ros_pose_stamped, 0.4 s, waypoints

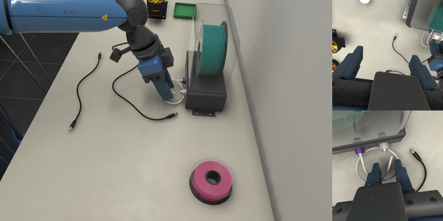R 539 -35 835, 39 0 -92, 0 -100 0, 30. L 555 184 1034, 0 0 -100, 0 -100 0, 94. Camera 546 -535 1297, -1 68 -73, 100 6 5
right_pose: {position: {x: 0.5392, y: -0.0349, z: 0.8354}, orientation: {x: 0.980, y: 0.002, z: 0.201, w: 0.000}}
right_gripper: {position: 0.0299}
left_pose: {position: {x: 0.5550, y: 0.1835, z: 1.0337}, orientation: {x: -1.000, y: 0.000, z: 0.000, w: 0.000}}
left_gripper: {position: 0.0940}

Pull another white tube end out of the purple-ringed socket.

right_pose: {position: {x: 0.5377, y: -0.0343, z: 0.8450}, orientation: {x: 0.980, y: 0.003, z: 0.200, w: 0.000}}
left_pose: {position: {x: 0.5550, y: 0.1837, z: 1.0337}, orientation: {x: -1.000, y: 0.000, z: 0.000, w: 0.000}}
